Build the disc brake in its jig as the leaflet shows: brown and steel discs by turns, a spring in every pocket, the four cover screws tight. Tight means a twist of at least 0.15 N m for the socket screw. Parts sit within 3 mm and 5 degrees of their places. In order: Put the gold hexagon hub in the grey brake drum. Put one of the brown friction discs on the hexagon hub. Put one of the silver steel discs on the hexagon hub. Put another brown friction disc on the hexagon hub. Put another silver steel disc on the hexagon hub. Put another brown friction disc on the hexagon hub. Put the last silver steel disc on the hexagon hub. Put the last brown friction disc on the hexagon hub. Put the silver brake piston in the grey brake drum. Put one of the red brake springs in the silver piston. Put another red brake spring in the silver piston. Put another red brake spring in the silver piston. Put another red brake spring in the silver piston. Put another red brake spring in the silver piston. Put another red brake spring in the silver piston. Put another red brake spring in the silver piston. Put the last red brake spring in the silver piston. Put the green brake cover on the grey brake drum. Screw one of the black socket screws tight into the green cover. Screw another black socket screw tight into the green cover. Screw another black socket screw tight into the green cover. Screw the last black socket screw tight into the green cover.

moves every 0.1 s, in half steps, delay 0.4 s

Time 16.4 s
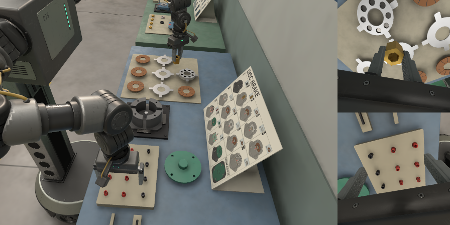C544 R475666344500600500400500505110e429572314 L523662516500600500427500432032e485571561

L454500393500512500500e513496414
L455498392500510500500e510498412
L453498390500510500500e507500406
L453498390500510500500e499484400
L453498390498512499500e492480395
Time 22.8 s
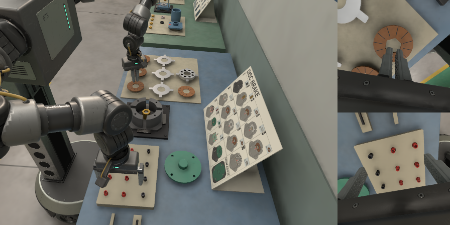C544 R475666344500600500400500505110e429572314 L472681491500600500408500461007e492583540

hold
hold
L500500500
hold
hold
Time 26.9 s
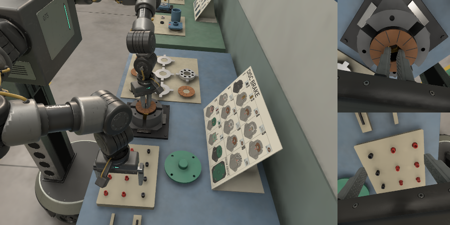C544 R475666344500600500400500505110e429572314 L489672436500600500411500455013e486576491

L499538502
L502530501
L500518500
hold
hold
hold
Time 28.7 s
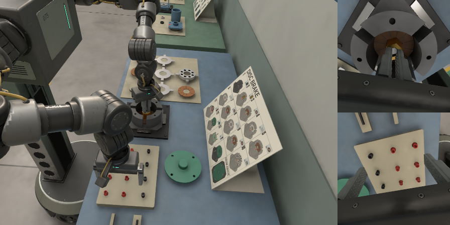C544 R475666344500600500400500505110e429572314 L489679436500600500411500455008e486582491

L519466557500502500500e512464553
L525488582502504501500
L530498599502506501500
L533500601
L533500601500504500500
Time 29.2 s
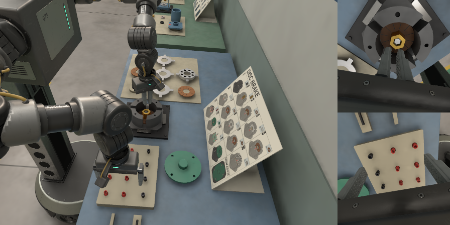C544 R475666344500600500400500505110e429572314 L490668439500600500411500455011e487575494

L532500603500506500500e508490595
L530500602500506500500e502486592
L531502600500504500500
L527520592500504500500
L524536577
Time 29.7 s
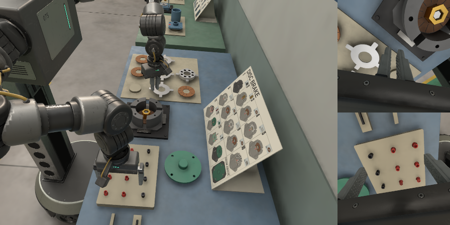C544 R475666344500600500400500505110e429572314 L498668464500600500409500458011e491571516

L515550549502502501500
L507550523
L501536506
L500520500
hold
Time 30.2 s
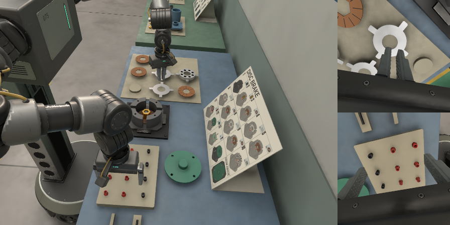C544 R475666344500600500400500505110e429572314 L505672486500600500408500462011e491572537

hold
hold
L500520500
L500540500
L499550502e503534492
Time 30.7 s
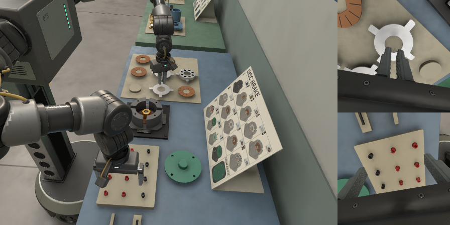C544 R475666344500600500400500505110e429572314 L505679488500600500408500462011e492578538

L499544502e503524490
Re500504497 L500530500e499516494
L498512499498500499509
L499506502
hold
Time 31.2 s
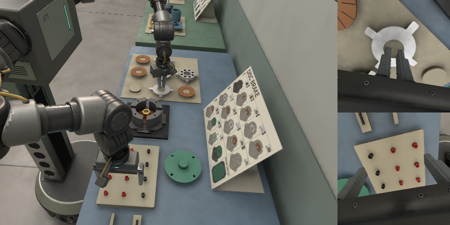C544 R475666344500600500400500505110e429572314 L505686488500600500408500462011e493582537

hold
L500500500
hold
hold
hold
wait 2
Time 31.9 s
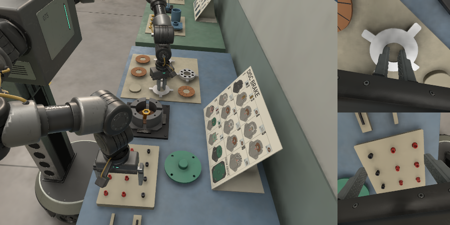C544 R475666344500600500400500505110e429573313 L505689488500600500408500462017e493584537

hold
L500478500
L500450497
L499420494
L494408485
L485416461e494438472
L479438433
L471464410
L470486401
L467498399
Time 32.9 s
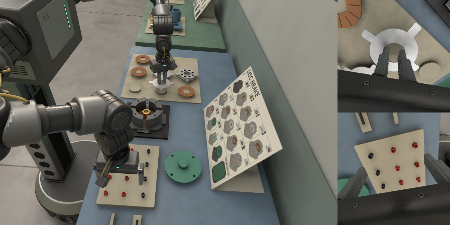C544 R475666344500600500400500505110e429573313 L505676487500600500408500462017e492575538

L467500399
L467498399e487504402
L467498399e482504400
L467498401e478504407
L470502411e476508416
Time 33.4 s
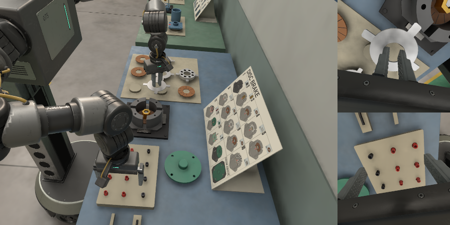C544 R475666344500600500400500505110e429573313 L498667465500600500408500462017e492570520

L479514436
L488526463
L495524486
L500514497
hold
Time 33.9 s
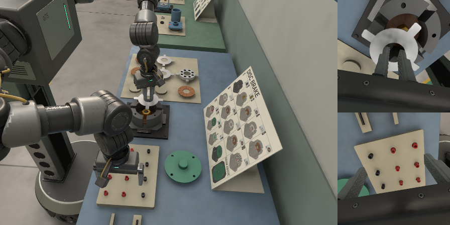C544 R475666344500600500400500505110e429573313 L490667441500600500408500462017e487572496

hold
hold
hold
hold
L500498503
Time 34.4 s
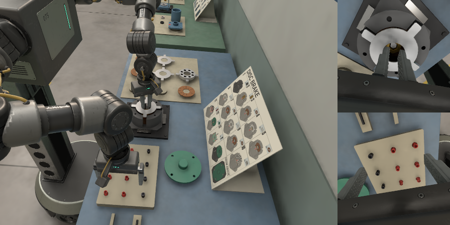C544 R475666344500600500400500505110e429573313 L489672436500600500408500462017e486576491

hold
hold
L500498500
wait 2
L499506502500502500500
L500510503
L500510503
L502506501
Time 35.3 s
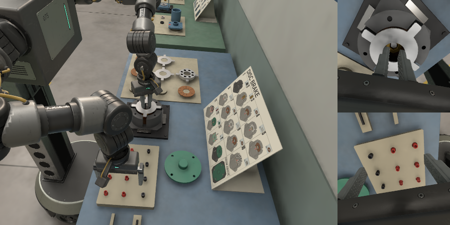C544 R475666344500600500400500505110e429573313 L489672436500600500408500462017e486576491

L498504499
hold
hold
hold
L500502500
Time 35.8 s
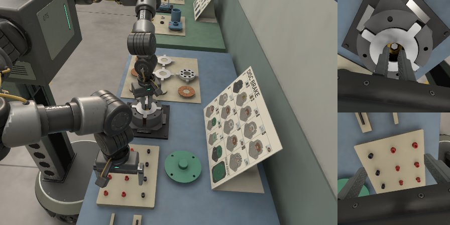C544 R475666344500600500400500505110e429573313 L489674436500600500407500463017e486577491

L500504500
hold
hold
hold
L499508502
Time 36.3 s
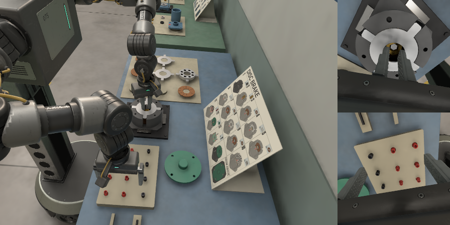C544 R475666344500600500400500505110e429573313 L489674436500600500407500463017e486577491

L499520502
L499522502
L500516500
L500508500
hold
hold
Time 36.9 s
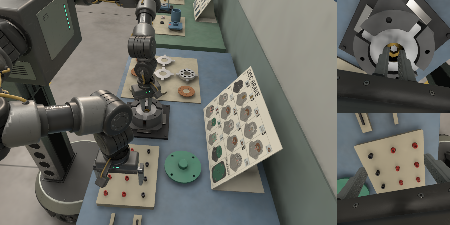C544 R475666344500600500400500505110e429573313 L489677436500600500407500463017e486579491

hold
L500498500500500500496
hold
hold
hold
hold
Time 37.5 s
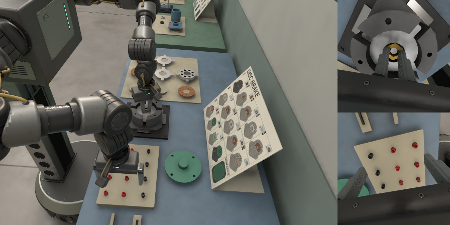C544 R475666344500600500400500505110e429573313 L489679436500600500407500463017e486581491

hold
L500476500
L500450503
L511440511
L523450526500498500495
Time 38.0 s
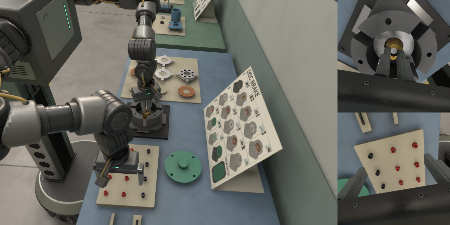C544 R475666344500600500400500505110e429573313 L489679436500600500407500463013e486581490

L546472548502496501500e511474544
L564490567502496501500e516486555
L576500579500494500500e517490563
L579500581500494500500
L579500581500494500500
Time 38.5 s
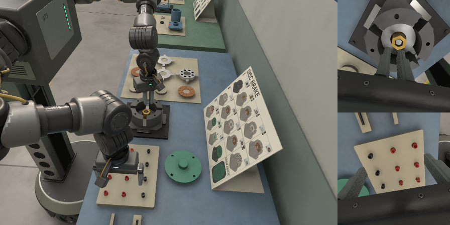C544 R475666344500600500400500505110e429573313 L492668439500600500407500462012e487574494

L579500581500494500500
L577500580500494500500
L577500580500494500500
L579500581501494498500
L577502580501494498500
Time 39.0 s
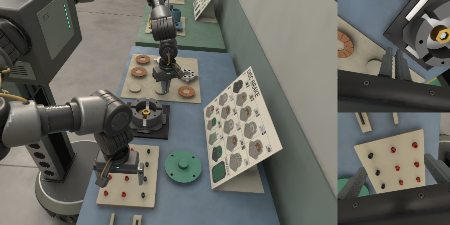C544 R475666344500600500400500505110e429573313 L511667459500600500409500458007e490572509

L572516573501494498500e504514518
L559534561500496500500e504524508
L539550541500496500500
L520552520
L505538504
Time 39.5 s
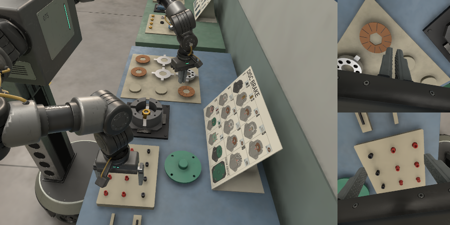C544 R475666344500600500400500505110e429573313 L531668479500600500412500453007e492573520

L500520500
hold
hold
hold
hold
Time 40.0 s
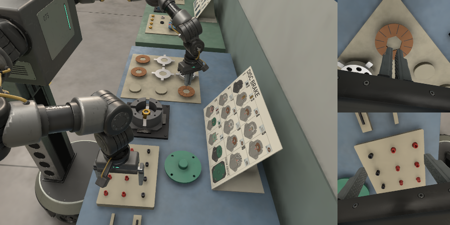C544 R475666344500600500400500505110e429573313 L538678486499600500413500451007e493581520

L500520500
L500540500e502540497
L500552500
L502546501
L500530500
L500512500500500500509
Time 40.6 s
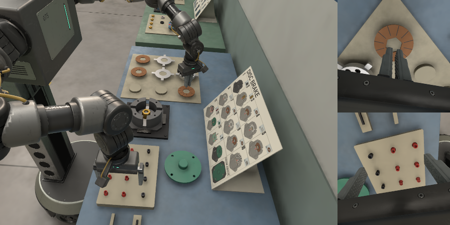C544 R475666344500600500400500505110e429573313 L537681486500600500413500451007e493582520

hold
hold
hold
hold
hold
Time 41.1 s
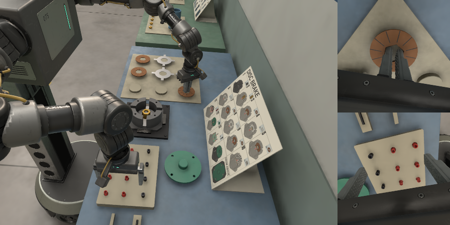C544 R475666344500600500400500505110e429573313 L538689486499600500413500451013e493591518

L500474500
L498446499
L495414496
L484404488
L466416466500502500500
L444442444
L429470428500502500500
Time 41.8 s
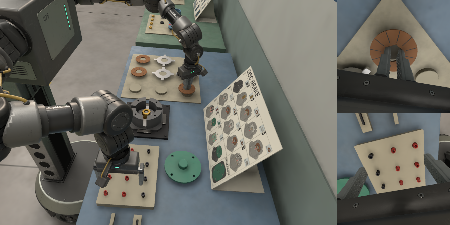C544 R475666344500600500400500505110e429573313 L538682486500600500413500451013e493587520

L424488421e496486472
L420498420e495488461
L420500420500502500500e494494455
L420500420
L418500419
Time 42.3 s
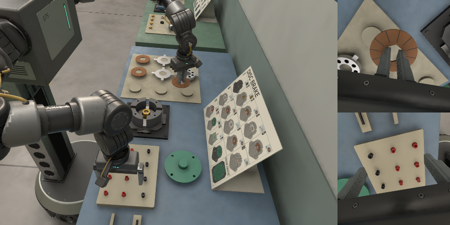C544 R475666344500600500400500505110e429573313 L526667474500600500412500452013e492575521

L421498419499502502500
L420498420
L423500423500502500500
L428502429500502500500
L448514447
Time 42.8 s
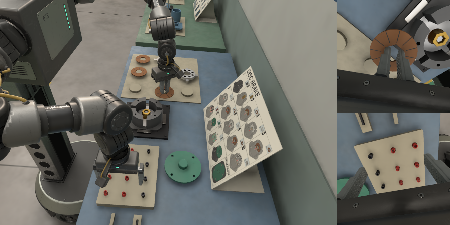C544 R475666344500600500400500505110e429573313 L506667454501600500412501453013e491574509

L469526468
L489524489
L498512499e498502493
L499504502
hold
